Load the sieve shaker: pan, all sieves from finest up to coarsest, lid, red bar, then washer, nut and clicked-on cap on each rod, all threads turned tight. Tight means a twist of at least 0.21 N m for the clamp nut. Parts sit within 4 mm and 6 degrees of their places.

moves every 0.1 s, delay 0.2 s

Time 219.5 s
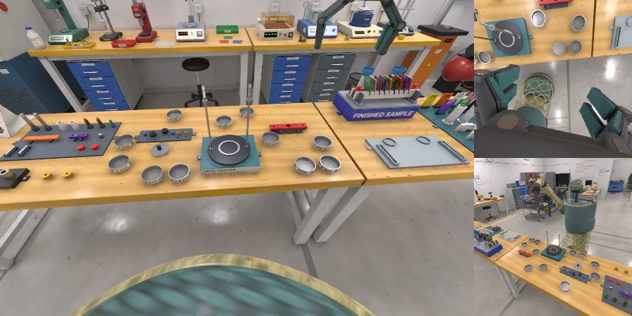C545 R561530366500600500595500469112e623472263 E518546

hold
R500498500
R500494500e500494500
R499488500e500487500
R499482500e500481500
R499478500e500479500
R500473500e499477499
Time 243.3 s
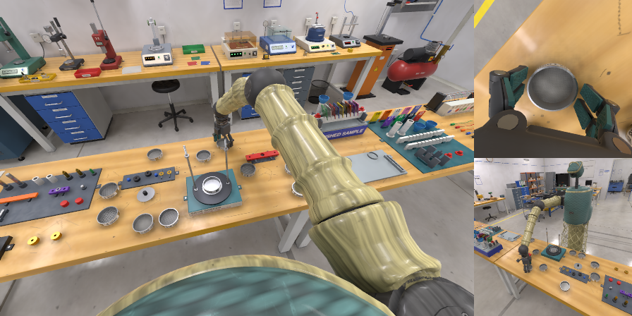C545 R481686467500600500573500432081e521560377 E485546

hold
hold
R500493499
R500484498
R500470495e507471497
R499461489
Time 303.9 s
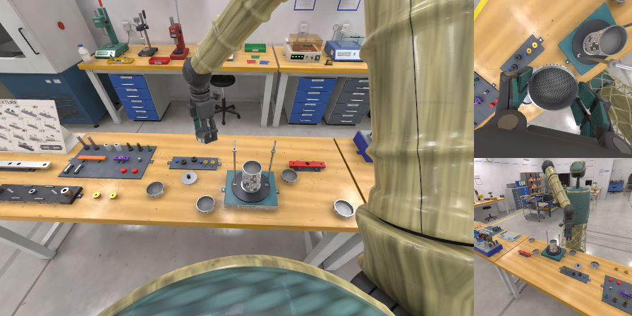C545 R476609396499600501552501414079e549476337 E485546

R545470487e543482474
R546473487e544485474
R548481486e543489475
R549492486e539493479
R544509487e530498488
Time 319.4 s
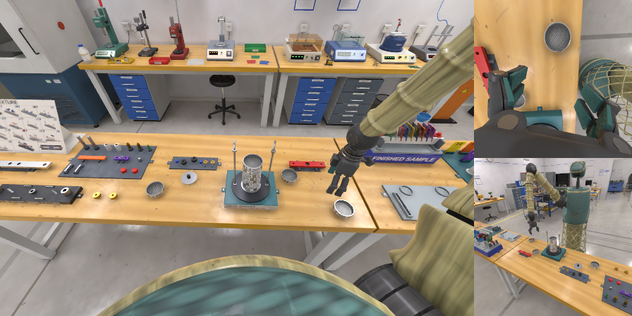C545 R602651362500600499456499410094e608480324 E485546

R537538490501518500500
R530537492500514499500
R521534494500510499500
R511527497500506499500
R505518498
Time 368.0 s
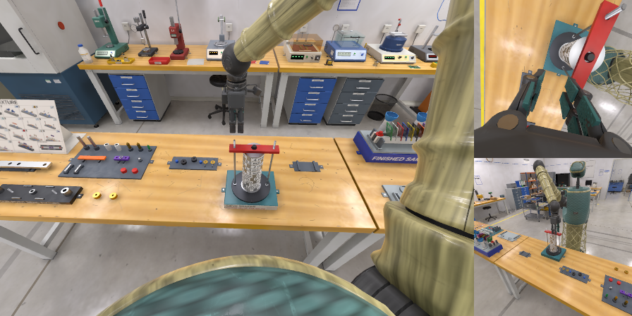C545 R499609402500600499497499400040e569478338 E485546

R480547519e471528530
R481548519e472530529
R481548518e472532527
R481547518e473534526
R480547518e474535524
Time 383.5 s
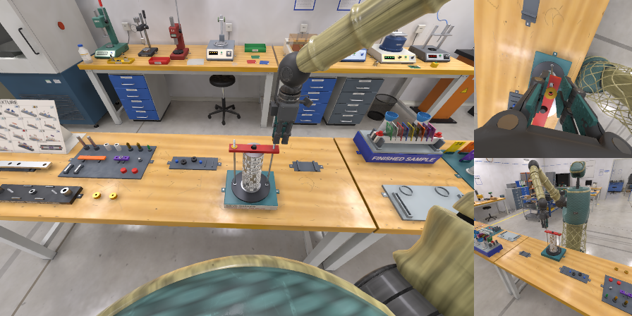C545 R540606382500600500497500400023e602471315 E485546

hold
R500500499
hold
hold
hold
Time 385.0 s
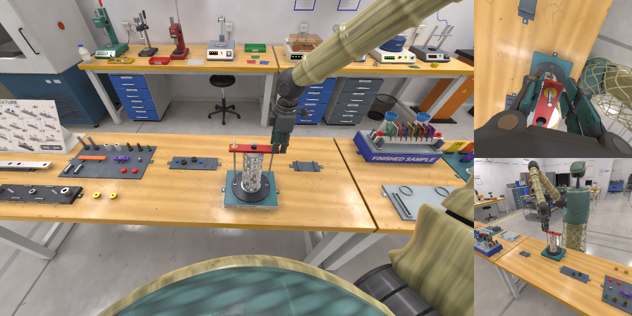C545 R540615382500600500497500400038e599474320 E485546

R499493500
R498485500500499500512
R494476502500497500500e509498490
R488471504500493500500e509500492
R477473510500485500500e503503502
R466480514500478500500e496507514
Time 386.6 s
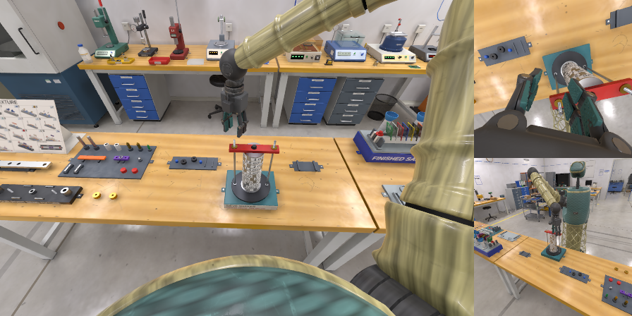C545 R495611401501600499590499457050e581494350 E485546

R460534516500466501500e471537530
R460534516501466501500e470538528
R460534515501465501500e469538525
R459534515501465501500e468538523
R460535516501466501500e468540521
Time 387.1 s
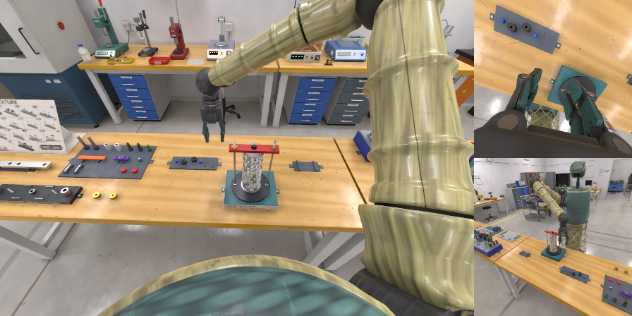C545 R474628410501600499598499518050e565513366 E485546

R460535516501466501500e467541519
R460535516501466501500e466541516
R460534515501465501500e464542514
R460534516501466501500e465543511
R461535516501466501500e464543508
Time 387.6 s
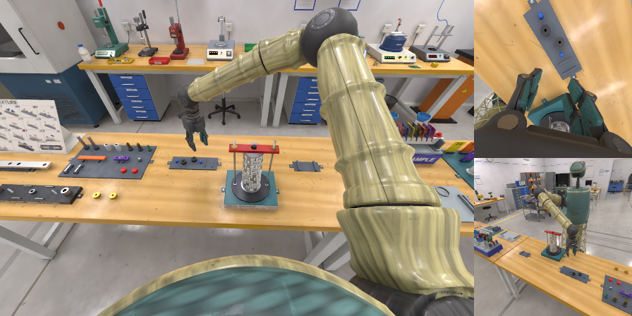C545 R452646418500600499568500573050e547535376 E485546

R462536515501467501500e463542505
R465537513501469501500e464542503
R472536510501475501500e469540502
R481535507501483500500e477535500
R490528505501491500500
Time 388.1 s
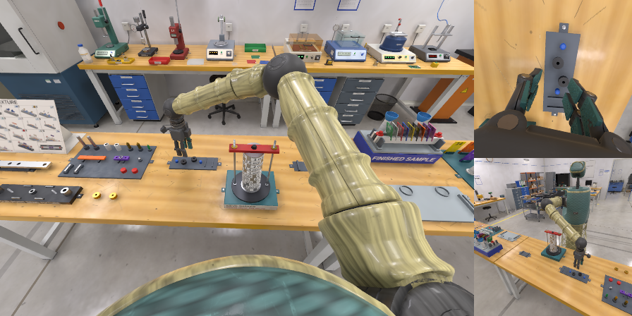C545 R433665426500600499515501599050e528558378 E485546

R496519502
R499509501
R500503499501500501500
hold
R500500500
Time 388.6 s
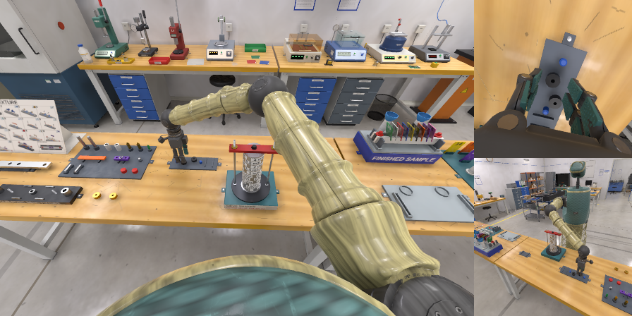C545 R429676428500600500503500600050e524566378 E485546

R499501500500500500494
R499507500
R500513500
R500516500
R500515500
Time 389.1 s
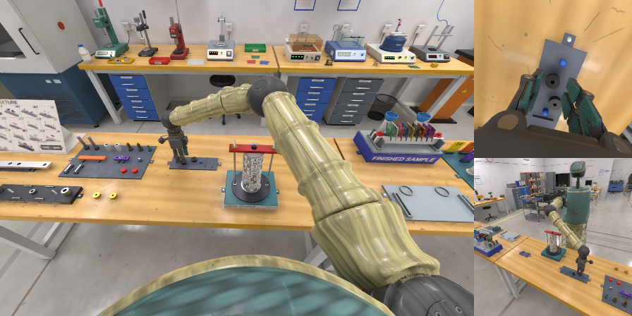C545 R428678428500600500503500600044e523567378 E485546

R500513500
R501511499
R501507499
hold
hold
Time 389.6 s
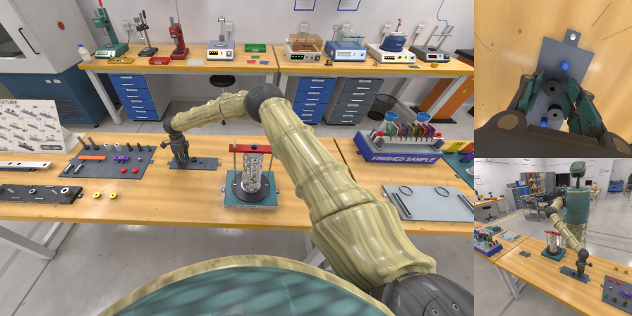C545 R429685428500600500503500600044e522571378 E485546

R500499500500500500471
R500500500
hold
hold
hold
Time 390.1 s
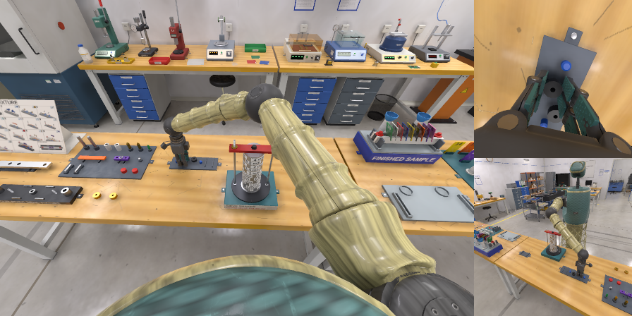C545 R429685428500600500503500600027e522571378 E485546

hold
R500494500e502499501
R501485499e506491501
R504473497500497500500e511482502
R508464494500491500500e518474502
R514458491500484500500e524470503
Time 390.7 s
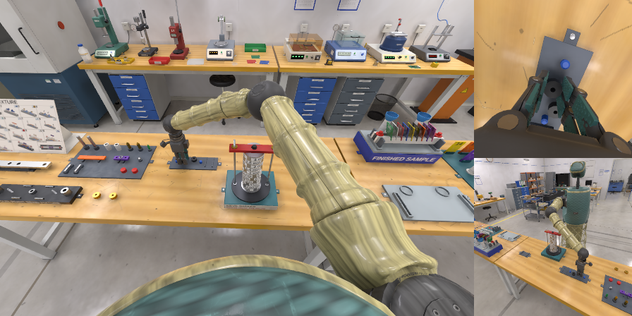C545 R429679427500600500501500600027e525567378 E485546

R521457487500477500500e532469503
R526458484499471500500
R530458482499467500500
R531458481499465500500e543471498
R531459480499465499500e544477497
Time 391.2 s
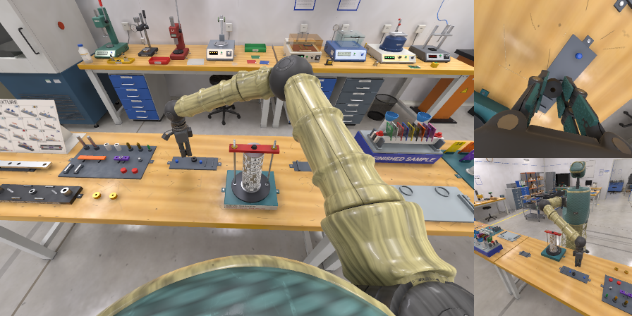C545 R441657420499600501458499591027e543550379 E485546

R532459480499465499500
R532459480499465500500
R532459480499466500500e542481492
R532458480499465499500e541484491
R532459481499465499500e541484489
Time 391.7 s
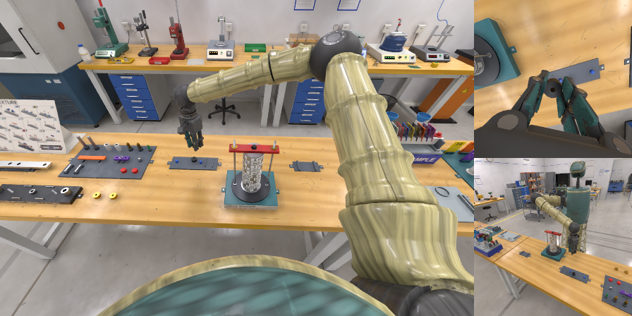C545 R459633409499600501409499542027e566537376 E485546

R531459481499465500500e540485488
R532459480499465500500e541486486
R532459480500465499500e539489486
R533462479500465499500e539492485
R533465479499466500500e539494484
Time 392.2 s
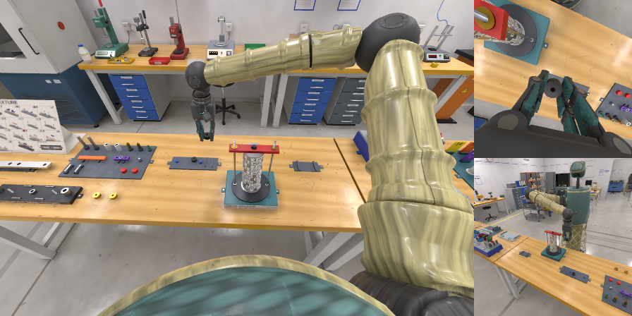C545 R475613399500600501401500485027e588530369 E485546

R536472478499466499500e540497483
R537479477499466499500e540501483
R534491478499470499500e538506485
R529501482499476500500e530509488
R519507489499484500500e520510493
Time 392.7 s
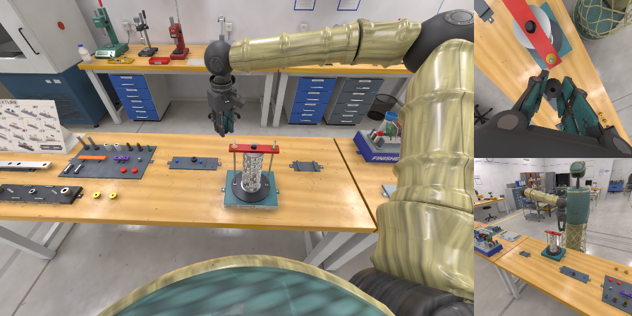C545 R493600387500600501427500431027e609529360 E485546

R510508494499492499500
R503505497
R500502499500499500500
hold
hold
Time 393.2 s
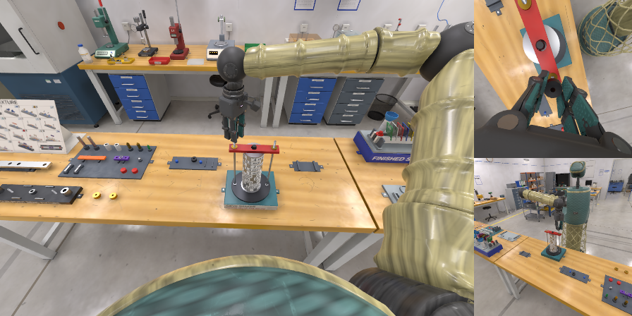C545 R499603384500600500439500421027e616532358 E485546

R500503500
R499505500
R499505500
R499505500
R500505500
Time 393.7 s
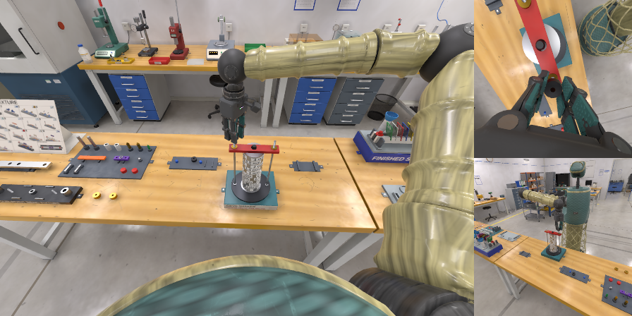C545 R499605384500600500439500421027e615532358 E485546

R500504500
hold
R499501499
hold
hold
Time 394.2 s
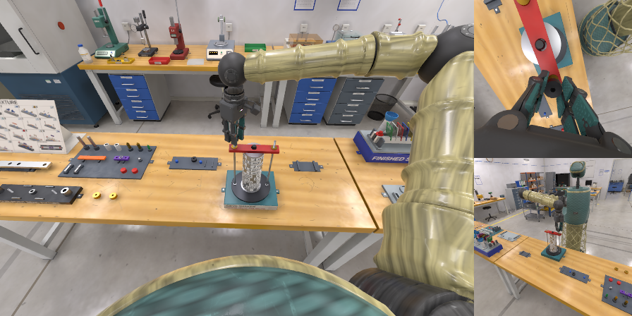C545 R499606384500600500439500421027e615533358 E485546

R500506500
R500513500
R500515500
R500511500500503500500e499508503
R499506500500521500500e499502501
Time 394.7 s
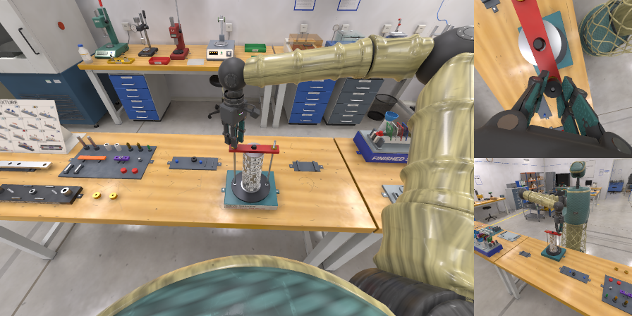C545 R499611384500600500439500420027e615534359 E485546

R499502500500540500500e498494499
R500501500500550500500
R500501500500552500500e497492498
R500501500500552499500
R500501500500553500500e496490498
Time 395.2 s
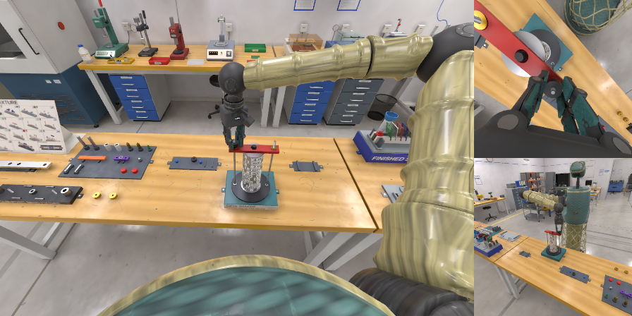C545 R499612384500600500403500477027e614532358 E485546

R499501500500553499500
R499501500499553499500e495489498
R499501500500554500500
R499501500500554499500e496488497
R499501500499554499500
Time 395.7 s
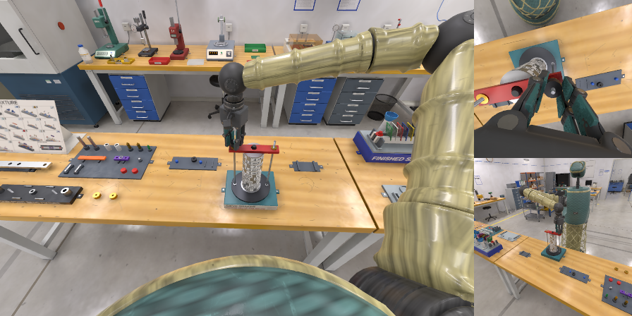C545 R499612384500600500427499568027e612525357 E485546

R499501500499554500500e495489497
R499501500499553499500
R499501500499553499500e494487497
R499501500499554500500
R499501500499554500500e493486496
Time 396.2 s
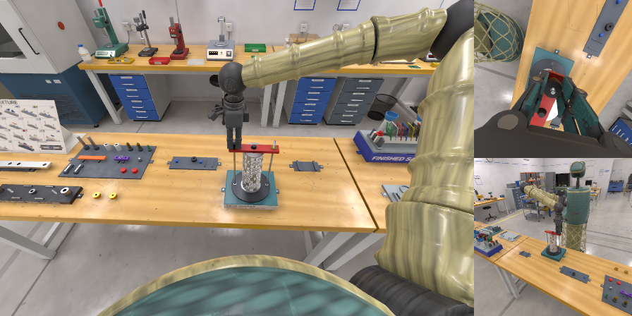C545 R499612384500600501517499598027e610518355 E485546

R499501500499554500500e492486496
R499501500499553500500
R499501500499554500500e490484495
R499501500499554500500
R499501500499554500500e489483494
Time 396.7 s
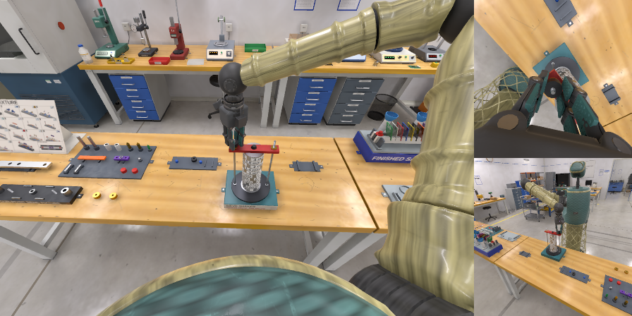C545 R499612384500600501592500539027e605509352 E485546

R499501500499553500500e488483494
R499501500499554500500e487481493
R499501500499555500500e485479492
R499501500500556500500e483478490
R499501500500556500500
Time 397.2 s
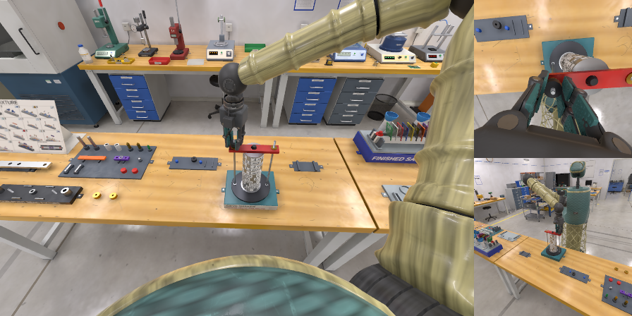C545 R499613384500600500582500443027e598498348 E485546

R500501500500555500500e478475488
R500501500500539500500
R500501500500518500500
hold
hold
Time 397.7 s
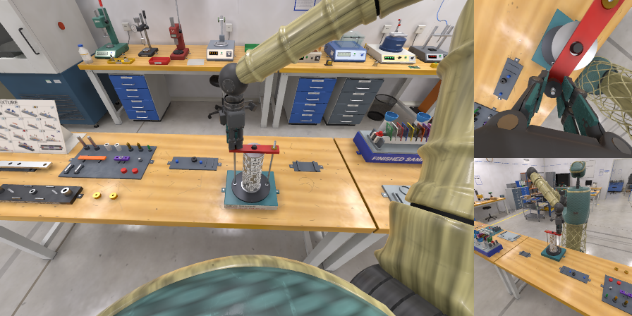C545 R499613384500600500519500402027e590488343 E485546

R499501500500499500515
hold
hold
R500500500
R500499500500499500500
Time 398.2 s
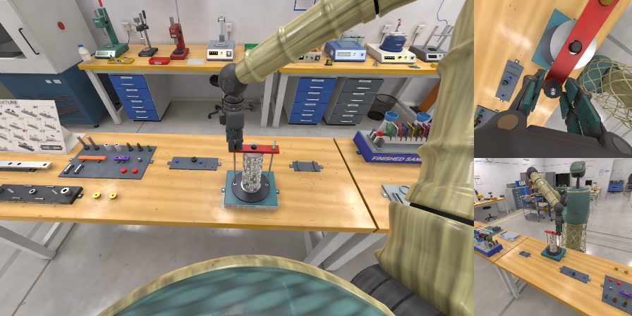C545 R499613384500600500518500402042e589488342 E485546

R500500500500484500500e508510505
R499500500500462500500e517520510
R500501500500449500500e521525512
R501500500500446500500e520525512
R500500499500446500500e519525511
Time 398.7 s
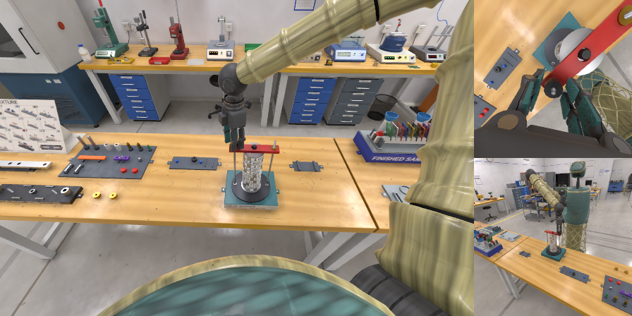C545 R499613384500600500561500421042e595494346 E485546

R499499499500446500500
R499500500500446500500e514522509
R499500500500446500500
R500501500500446500500e513522509
R500500500500446500500
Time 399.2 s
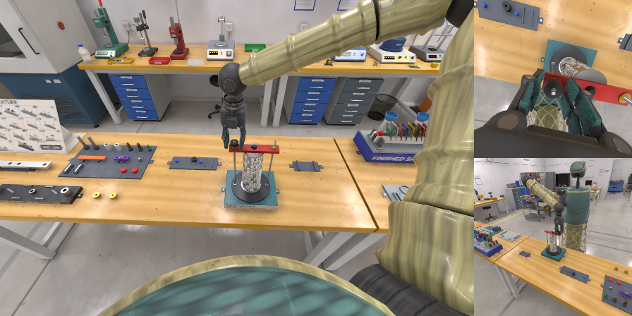C545 R499613384500600500600500509042e603506351 E485546

R500500499499446500500e510520507
R499500499500446500500
R499500500500446501500e509517505
R500500500500446501500e508517505
R500500500500446500500e507516505
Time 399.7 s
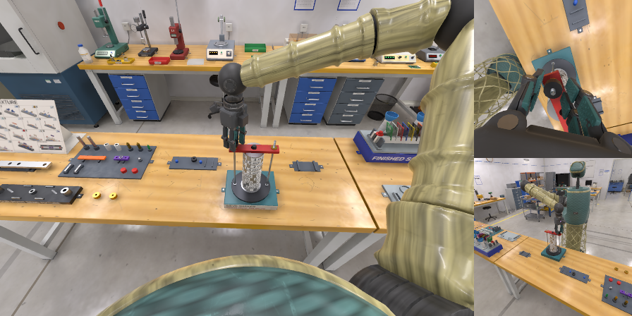C545 R499613384500600500546500589042e609516354 E485546

R500500499500446500500
R499500500500447500500e506514504
R499500500500448500500
R500500500500448500500e505514504
R500500499500448501500
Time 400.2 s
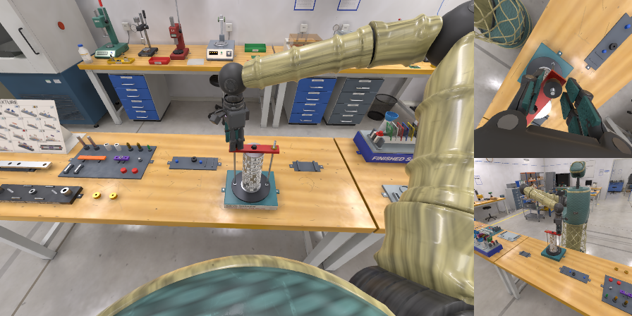C545 R499613384500600500451500587042e611524357 E485546

R499500499500448501500e505513503
R500500500500449500500
R499500500500449500500e503511503
R499500500500448500500
R500500499500449500500e503512503
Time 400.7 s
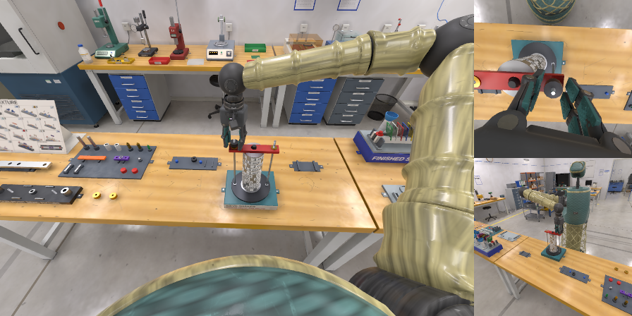C545 R499613384500600500400500509042e614530358 E485546

R500500499500449501500
R499500500500455501500
R500500500500474500500e501504501
R499499500500491500500
hold
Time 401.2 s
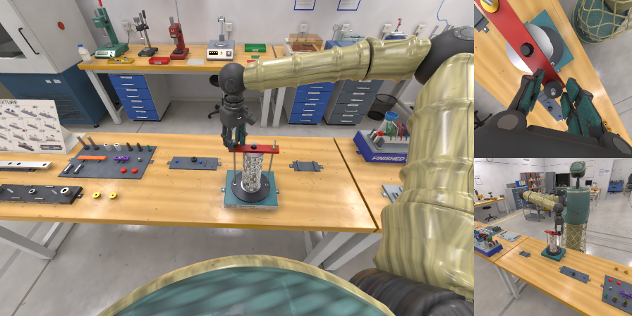C545 R499613384500600500424500435042e615534359 E485546

R500500500500500500473
hold
hold
hold
R500500500500507500500
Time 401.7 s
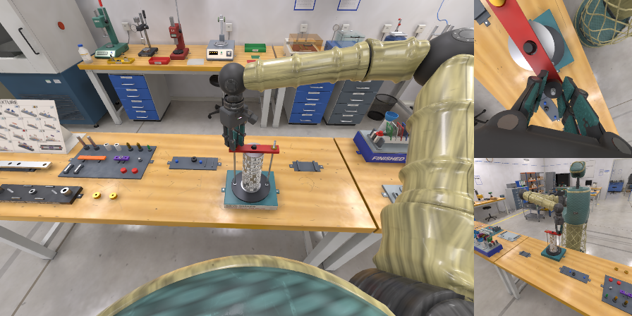C545 R499613384500600500425500434029e615535359 E485546

R500500500500526500500e499497499
R500500500500543499500
R500500500500550499500e498491498
R500500500500551499500
R500500500500551499500e497490498
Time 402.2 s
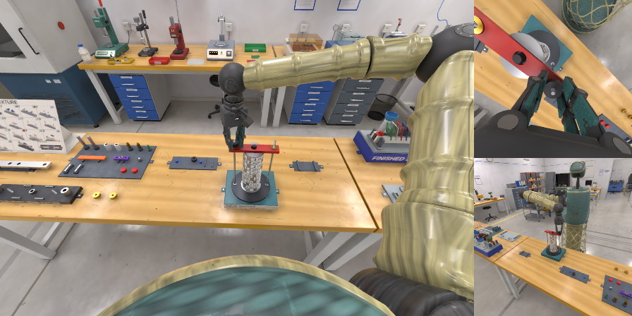C545 R499613384500600500402500482028e614532359 E485546

R499500500500551499500
R499500500500552499500e496489498
R499500500500553499500
R499500500500554499500e495489498
R499500500499554499500
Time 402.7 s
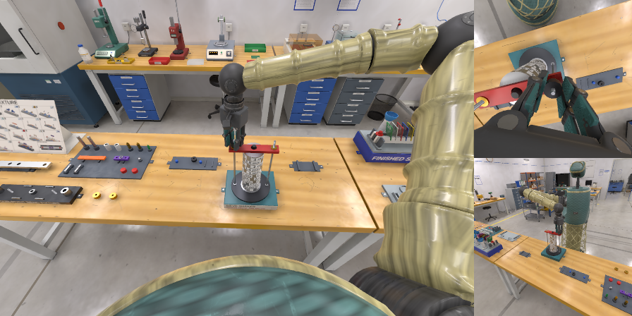C545 R499613384499600500429499570028e612526357 E485546

R499500500499554499500e494486497
R499500500499554499500
R499500500499554499500e493486497
R499500500499554499500
R499500500499554499500e492485496
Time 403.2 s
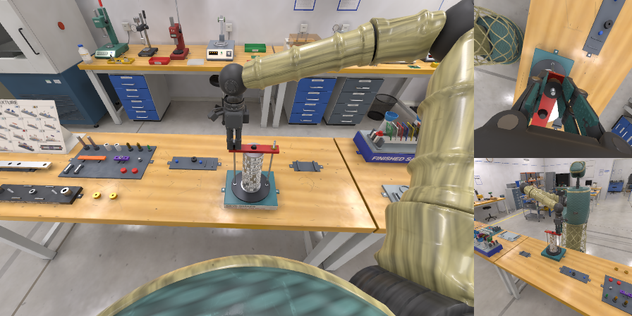C545 R499613384500600501521499598028e610519355 E485546

R499500500499554500500
R499500500499554500500e491484495
R499500500499554500500
R499500500499554500500e491484495
R499500500499554500500
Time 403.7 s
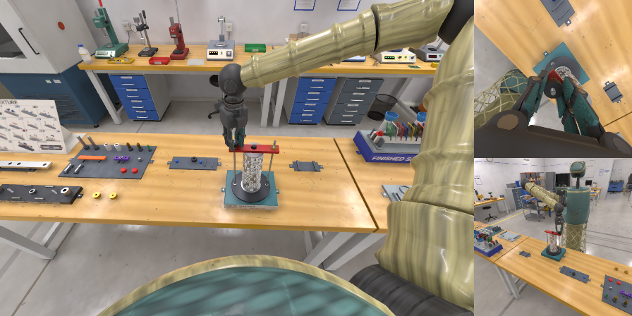C545 R499613384500600501594499534028e605509352 E485546

R499500500499554500500e489482493
R499500500499553500500
R499500500499553501500e487481492
R500500500499554501500e486480491
R500500500499554500500e484479490
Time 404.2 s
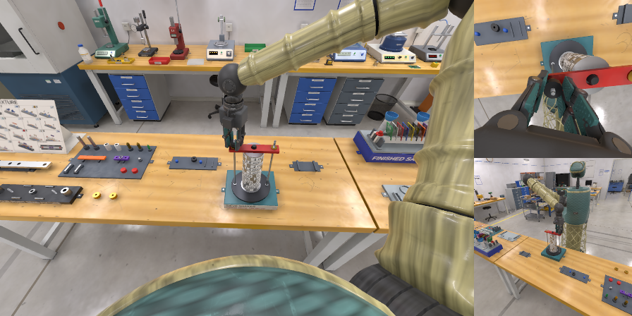C545 R499613384501600501580500440028e598498348 E485546

R500500500500552500500e483479490
R500500500500534500500
hold
R500500500500502501500
hold
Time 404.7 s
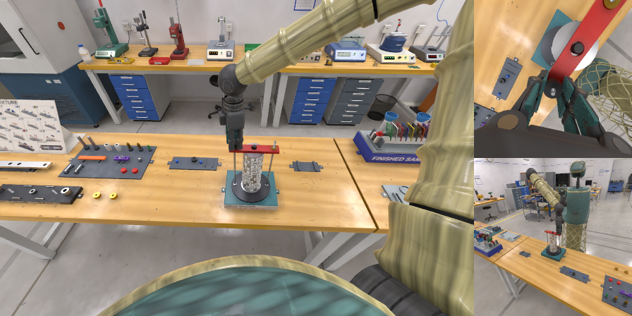C545 R499613384500600500522500402028e591490344 E485546

R500500500500500500514
hold
hold
hold
R499499500500497501500
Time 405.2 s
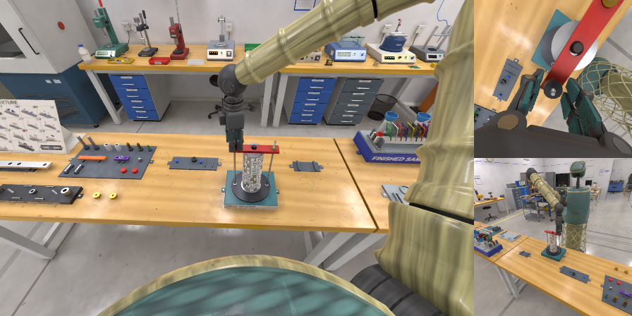C545 R499613384501600500522500402042e591490344 E485546

R499500500500480501500e510511505
R500500500500459500500e517520509
R501500500500448500500e519525511
R500500500500446500500e519525511
R499500499500446500500
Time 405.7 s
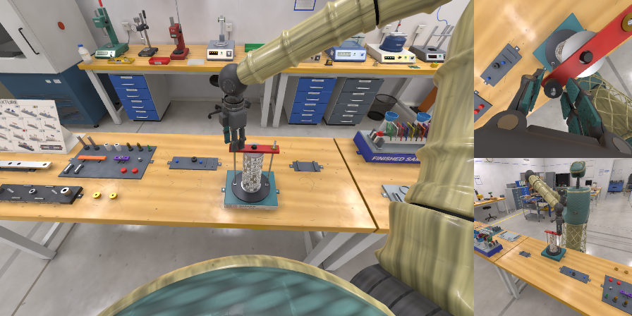C545 R499613384500600500566500425042e597497347 E485546

R499500499500446500500e514522510
R499500500500446500500
R500500500500446500500e513522508
R500500500500446501500
R500500499500446501500e510521507
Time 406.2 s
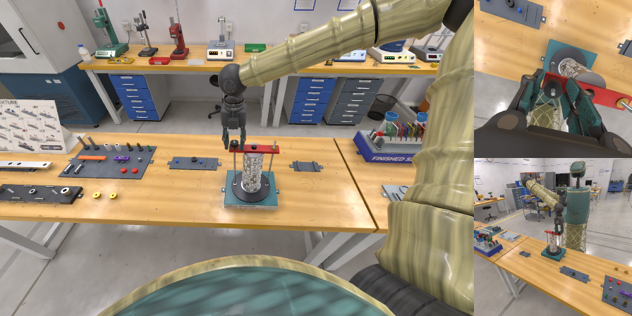C545 R499613384500600500599500516042e604508352 E485546

R499500500500446500500
R499501500500446500500e507517506
R499500500500445500500
R500500499500446500500e507516505
R500500499500447500500
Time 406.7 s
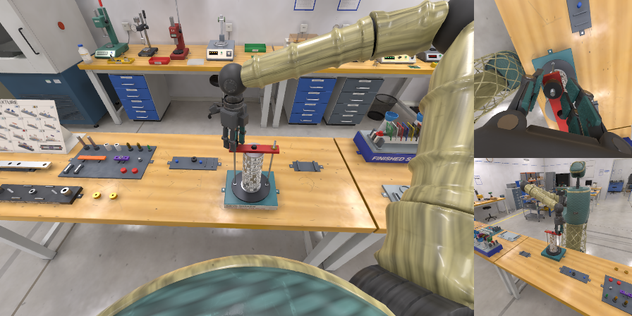C545 R499613384500600500539500592042e609517354 E485546

R500500499500448501500e506515504
R499500500500448501500e506515504
R500500500500448500500
R500500500500449500500e503513504
R499500500500449500500
